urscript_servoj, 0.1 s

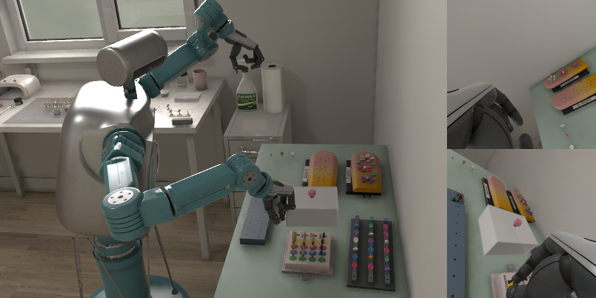R joints -25 91 48 110 99 -56 -9, 519 -402 93, 5 3 -100, 88 47 6, 0, tips 15 34 125, 16 53 126, 6 44 71. L joints 129 21 -60 96 78 -115 69, 515 83 336, 0 0 -100, -100 0 0, 7, tips 18 -31 106, 18 -63 108, 7 -43 74. Torso joints 149. Base. Camera 338 -1524 879, 4 89 -45, 99 -9 -9
servoj([-0.4391, 1.5951, 0.8370, 1.9130, 1.7295, -0.9712, -0.1521]) # right
rq_move(255) # right
set_thumb([0.015, 0.034, 0.125]) # right
set_index([0.016, 0.053, 0.126]) # right
set_middle([0.006, 0.044, 0.071]) # right
servoj([2.2501, 0.3678, -1.0455, 1.6819, 1.3581, -2.0116, 1.1995]) # left
rq_move(235) # left
set_thumb([0.018, -0.031, 0.106]) # left
set_index([0.018, -0.063, 0.108]) # left
set_middle([0.007, -0.043, 0.074]) # left
set_torso([0.149])
set_base([0.000, 0.000, 0.0000])

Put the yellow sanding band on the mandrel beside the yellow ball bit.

servoj([-0.5066, 1.7491, 0.8073, 1.6953, 1.8940, -0.8756, -0.3076]) # right
set_thumb([0.015, 0.039, 0.124]) # right
set_index([0.016, 0.053, 0.125]) # right
set_middle([0.006, 0.044, 0.072]) # right
servoj([2.2532, 0.3667, -1.0442, 1.6787, 1.3594, -2.0130, 1.1981]) # left
set_thumb([0.017, -0.030, 0.106]) # left
set_middle([0.007, -0.043, 0.073]) # left
set_torso([0.148])
set_base([0.000, 0.000, -0.0003])
